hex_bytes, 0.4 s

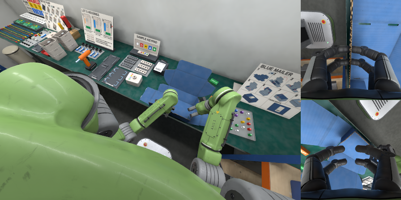R 287 601 235, -7 98 16, -96 -3 -26, 22, tips 18 -20 130, 18 18 130, -18 18 130, -18 -18 130. L 121 720 289, 5 99 10, 45 -11 88, 0, tips 18 5 129, 18 -9 128, -18 -9 129, -18 5 130. Base. Camera 764, 0 88 47, 100 0 0

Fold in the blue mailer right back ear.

81A9658F38607D1219CFA800800800800800800800800800800800800800800800800800800FFF800800800800800800800800800800800800800800800
